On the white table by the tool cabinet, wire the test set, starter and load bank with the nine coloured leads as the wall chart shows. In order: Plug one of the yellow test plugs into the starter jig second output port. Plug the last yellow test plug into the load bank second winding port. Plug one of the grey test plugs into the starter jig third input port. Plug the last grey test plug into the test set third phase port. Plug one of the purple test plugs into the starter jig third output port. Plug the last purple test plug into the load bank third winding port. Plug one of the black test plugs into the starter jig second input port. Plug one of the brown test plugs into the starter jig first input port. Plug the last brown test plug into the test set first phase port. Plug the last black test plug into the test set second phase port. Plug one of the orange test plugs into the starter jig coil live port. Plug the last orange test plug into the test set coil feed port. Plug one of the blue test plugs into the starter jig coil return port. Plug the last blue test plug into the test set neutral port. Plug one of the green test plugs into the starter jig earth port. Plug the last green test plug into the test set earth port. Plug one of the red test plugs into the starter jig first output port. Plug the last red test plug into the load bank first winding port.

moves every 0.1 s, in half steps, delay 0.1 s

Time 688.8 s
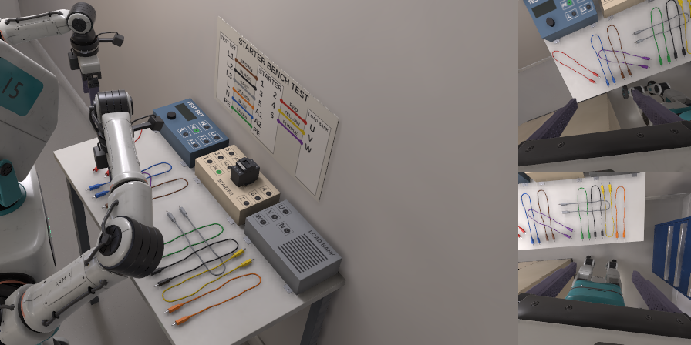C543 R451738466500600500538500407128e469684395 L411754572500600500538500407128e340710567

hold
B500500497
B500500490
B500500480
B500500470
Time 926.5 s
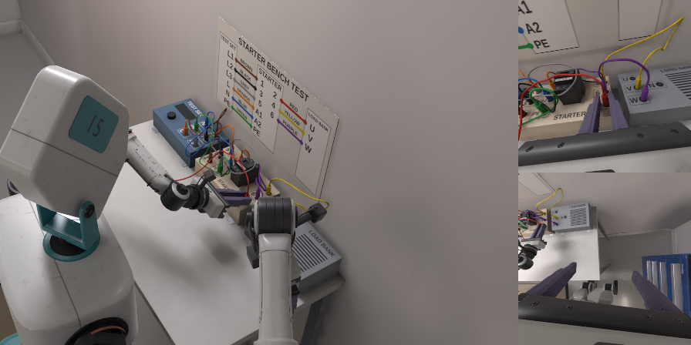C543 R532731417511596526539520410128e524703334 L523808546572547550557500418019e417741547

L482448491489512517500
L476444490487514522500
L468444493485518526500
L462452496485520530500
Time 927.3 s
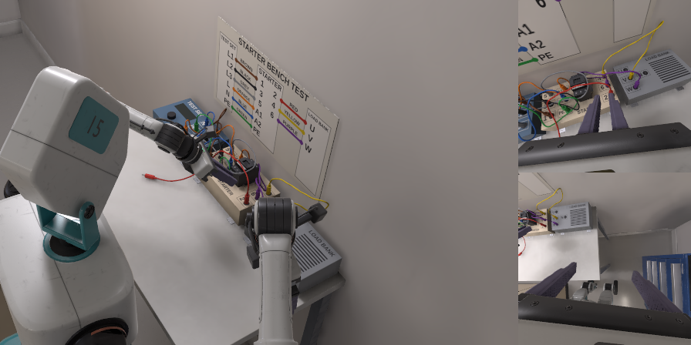C543 R532731416510596526539520410128e524703334 L508789547558578523536501407019e396723547

L450510537488520532500e492494498
L449516535490520533500
L450522533494520535500
L451526531495520533500
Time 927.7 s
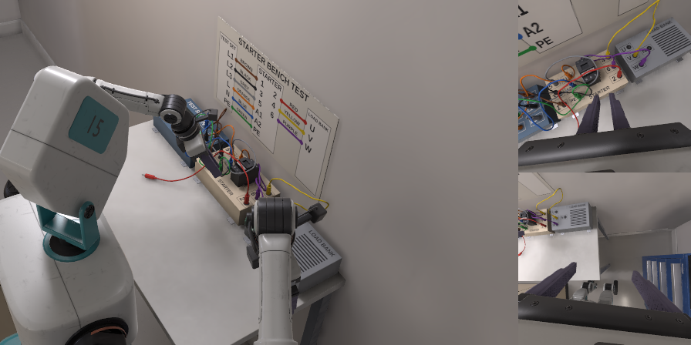C543 R532731416510596526539520410128e524704334 L499791555543590510524500403022e395722547

L451528531495520533500
L451530531496520534500
L452532529499520533500
L453536528501520534500
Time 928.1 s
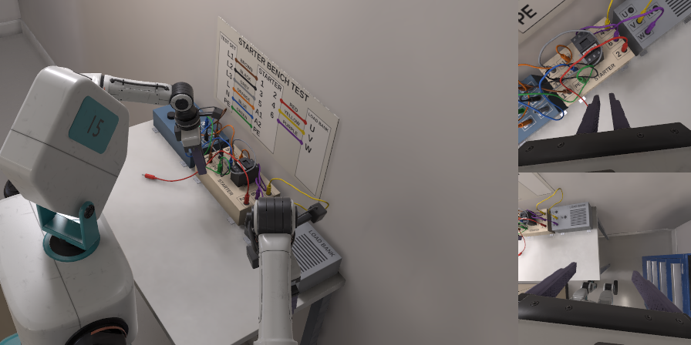C543 R532731417511596526539520410128e524703334 L488797562520598501509499400022e401722547

L453536526501520534500e547498497
L453538526501520534500
L454536528503520533500e544514497
L453538528505520534500e539522497
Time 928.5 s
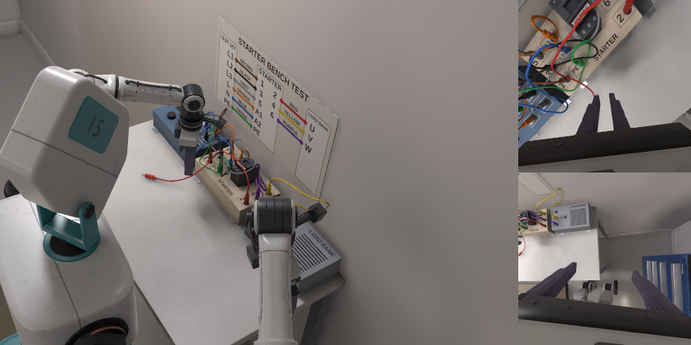C543 R532731416511596526539520410128e524704334 L478805567495600500493499400022e410722547

L453538526506520532500
L453536526508518533500
L453536528509518531500e533526497
L455534527508518529500e521530497
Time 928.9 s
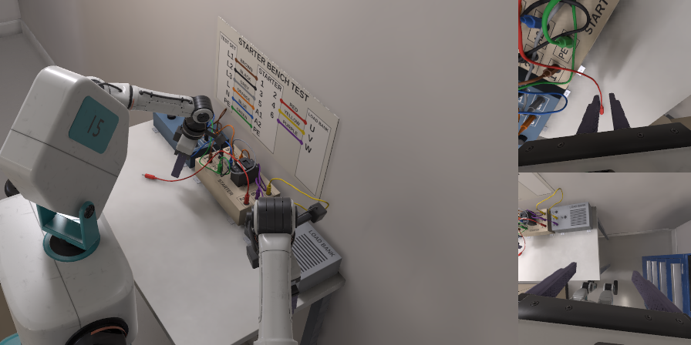C543 R532731417511596526539520410128e524703334 L467813573471595506479500402022e419727546

L462528521507514521500
L475520514506510514500
L487510507504506509500
L496504503
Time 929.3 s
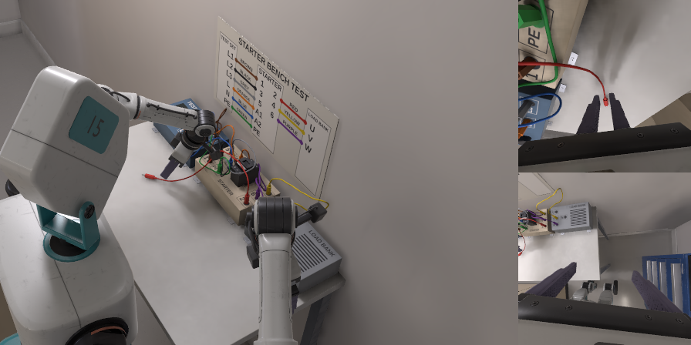C543 R532731417511596526539520410128e524704334 L459819578456589515468500405022e423731545

hold
hold
L477500506502500505500
L453502514503500513500
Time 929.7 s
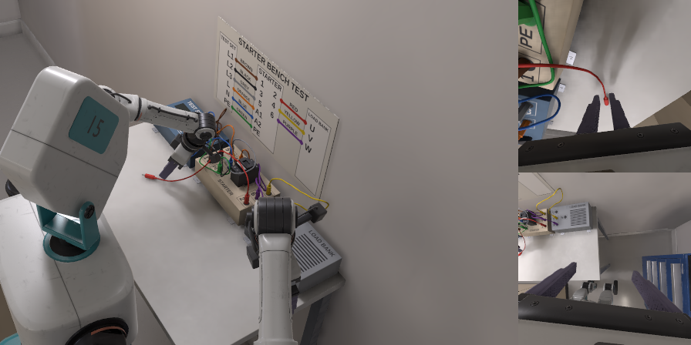C543 R532731417511596526539520410128e524704334 L459819578455588516467500406022e423732545

L445510519505500516500
L451518518505500516500e494522504
L469526509505502516500e509530500
L487530504506502514500
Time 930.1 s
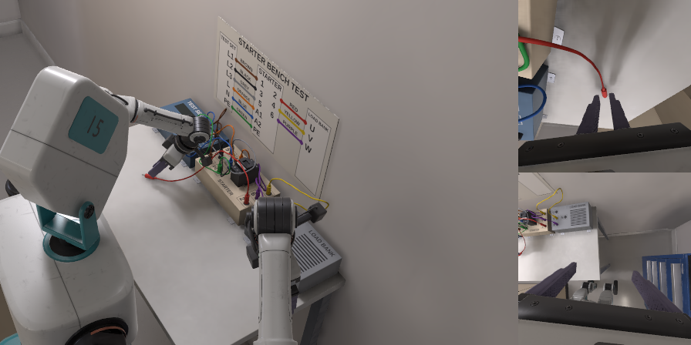C543 R532731417511596526539520410128e524703334 L448821582446582519467500406022e421734546

L497526501504500509500
L499518502502500505500
L500508500
hold
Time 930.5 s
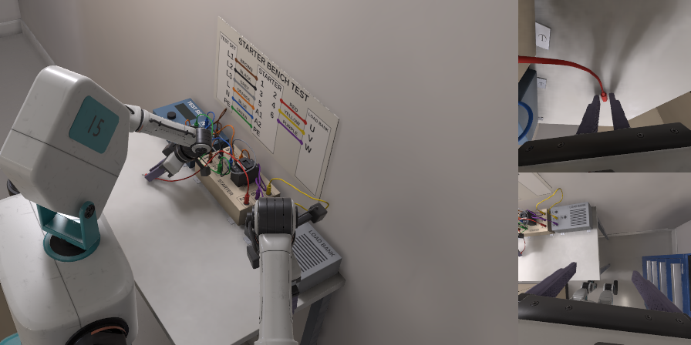C543 R532731417511596526539520410128e524703334 L446827582439577521466500406022e425739545

L500500500500500500478
hold
hold
hold
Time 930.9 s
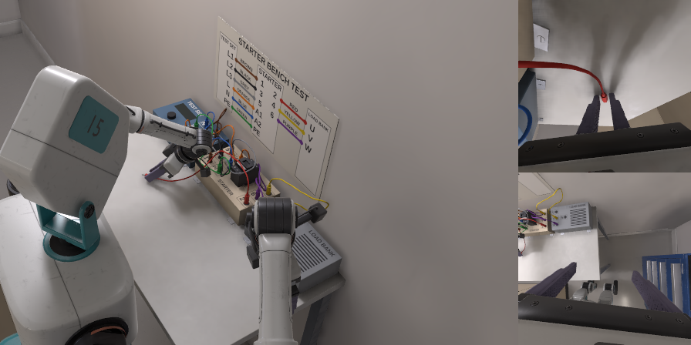C543 R532731417510596526539520410128e524703334 L446827582439577521466500406013e425739545

hold
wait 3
L500480500497500492500
L500460500495500484500
L498438499493500479500
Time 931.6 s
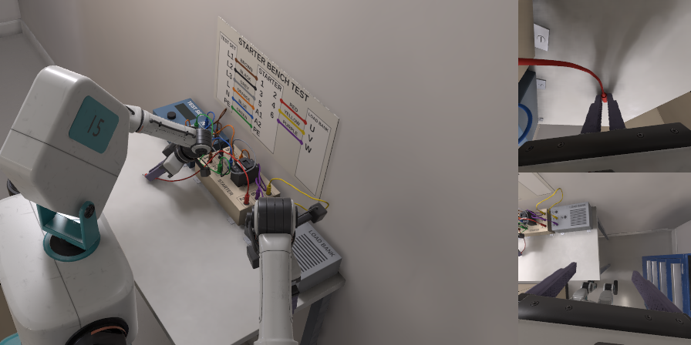C543 R532731417510596526539520410128e524703334 L446826582441578521466500406013e424738545

L496422498493500479500
L498406499490500479500e430456505
L499396497490500479500e439456501
L498392495492498480500
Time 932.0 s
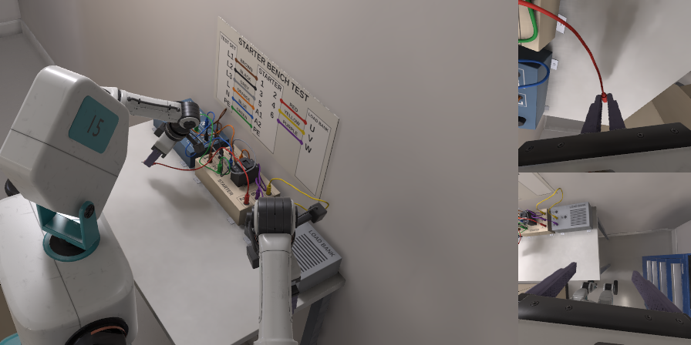C543 R532731417510596526539520410128e524704334 L446809582455588517466500406013e408729548

L501392494493498479500
L509394487491500478500
L521396477490500479500
L538404461490500479500
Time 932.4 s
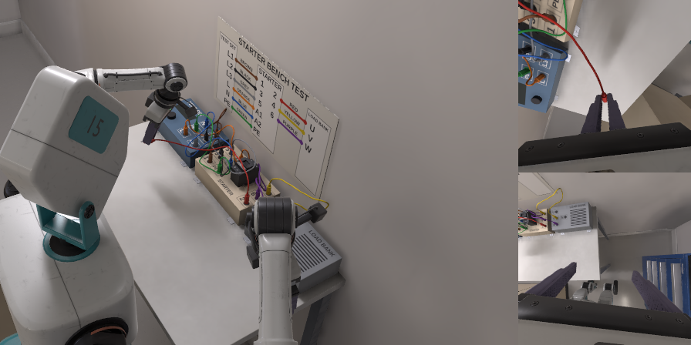C543 R532731417510596526539520410128e524703334 L447786580471595511466500406013e396723547

L553416448493500479500e504468493
L565436437493502479500
L576452429491502478500
L586468427491500478500
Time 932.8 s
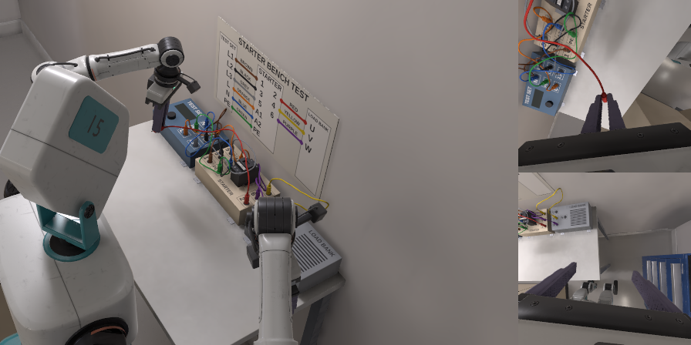C543 R532731416511596526539520410128e524703334 L458767570487599505466501406013e396717546

L591478430491500478500e531484496
L596486434489500477500e536486496
L601492441489500477500e540490496
L607502451489502477500e545498496
